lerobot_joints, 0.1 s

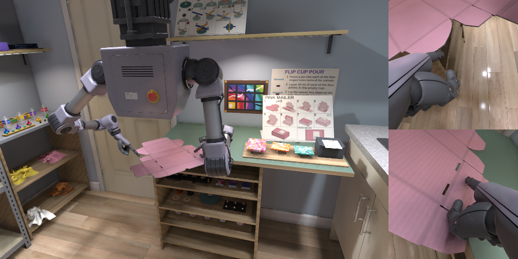R joints -20 9 118 -155 77 140, 296 -142 814, -13 -12 -98, 72 67 -18, 6, tips 32 76 90, 31 150 87, 5 44 75, -11 40 66, -27 37 61. L joints -20 50 92 -106 75 121, 245 370 807, -40 12 -91, -46 83 31, 1, tips 33 -78 95, 30 -145 95, 5 -44 74, -11 -40 66, -27 -37 60. Torso joints 741. Base. Camera -843 -442 1448, 89 28 -36, 29 -96 -4
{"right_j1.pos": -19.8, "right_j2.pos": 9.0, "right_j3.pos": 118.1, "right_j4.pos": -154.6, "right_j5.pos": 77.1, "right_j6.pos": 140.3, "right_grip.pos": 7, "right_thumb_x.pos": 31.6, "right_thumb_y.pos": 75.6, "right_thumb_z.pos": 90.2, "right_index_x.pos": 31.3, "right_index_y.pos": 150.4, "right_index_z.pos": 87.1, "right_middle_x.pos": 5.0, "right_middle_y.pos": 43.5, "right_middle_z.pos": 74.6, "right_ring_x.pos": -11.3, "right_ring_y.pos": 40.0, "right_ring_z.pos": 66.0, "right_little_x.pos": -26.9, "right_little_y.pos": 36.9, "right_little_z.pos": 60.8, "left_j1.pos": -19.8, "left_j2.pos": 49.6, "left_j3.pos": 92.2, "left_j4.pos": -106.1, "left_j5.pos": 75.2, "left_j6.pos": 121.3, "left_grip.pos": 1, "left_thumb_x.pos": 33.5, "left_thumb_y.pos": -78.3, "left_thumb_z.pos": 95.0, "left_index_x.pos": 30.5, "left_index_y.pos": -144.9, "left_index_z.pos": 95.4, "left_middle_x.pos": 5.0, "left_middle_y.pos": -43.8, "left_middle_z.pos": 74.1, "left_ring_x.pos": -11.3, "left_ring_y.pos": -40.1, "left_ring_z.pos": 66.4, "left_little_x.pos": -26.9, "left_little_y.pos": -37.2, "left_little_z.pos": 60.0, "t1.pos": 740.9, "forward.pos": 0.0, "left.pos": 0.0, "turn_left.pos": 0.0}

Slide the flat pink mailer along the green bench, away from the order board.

{"right_j1.pos": -19.2, "right_j2.pos": 8.2, "right_j3.pos": 117.7, "right_j4.pos": -157.0, "right_j5.pos": 79.5, "right_j6.pos": 140.1, "right_grip.pos": 0, "right_thumb_x.pos": 31.8, "right_thumb_y.pos": 75.5, "right_thumb_z.pos": 90.1, "right_index_x.pos": 30.3, "right_index_y.pos": 142.5, "right_index_z.pos": 98.9, "right_middle_x.pos": 5.0, "right_middle_y.pos": 43.5, "right_middle_z.pos": 74.5, "right_ring_x.pos": -11.2, "right_ring_y.pos": 40.0, "right_ring_z.pos": 65.9, "right_little_x.pos": -26.7, "right_little_y.pos": 36.7, "right_little_z.pos": 61.6, "left_j1.pos": -16.9, "left_j2.pos": 48.4, "left_j3.pos": 91.8, "left_j4.pos": -107.8, "left_j5.pos": 77.1, "left_j6.pos": 120.8, "left_grip.pos": 1, "left_thumb_x.pos": 33.5, "left_thumb_y.pos": -78.5, "left_thumb_z.pos": 95.8, "left_index_x.pos": 31.5, "left_index_y.pos": -147.9, "left_index_z.pos": 90.4, "left_middle_x.pos": 5.0, "left_middle_y.pos": -43.8, "left_middle_z.pos": 74.0, "left_ring_x.pos": -11.1, "left_ring_y.pos": -40.3, "left_ring_z.pos": 65.8, "left_little_x.pos": -27.6, "left_little_y.pos": -37.4, "left_little_z.pos": 60.4, "t1.pos": 740.5, "forward.pos": 0.0, "left.pos": 0.0, "turn_left.pos": 0.0}
